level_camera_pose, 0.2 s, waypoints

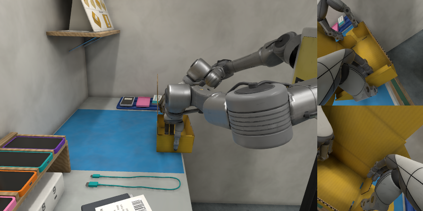R 77 384 963, -2 100 0, -100 -2 -5, 55, tips 13 15 134, 25 86 135, 6 86 135, -11 87 131. L 78 438 767, 0 99 -17, 5 -17 -98, 21, tips 15 -32 134, 25 -68 136, 7 -70 135, -11 -68 131. Base. Camera 1316, 1 34 94, 100 -3 0
R519596491498600500400498495055t500500500i500500500m500500500r500500500 L520609442500599483505483402021t500500500i500500500m500500500r500500500 B500500500

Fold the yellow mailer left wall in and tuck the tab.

R519598491500600500400500495058m500507503 L519609441501599483505483402000t503473490i498517494m500510497r500505499
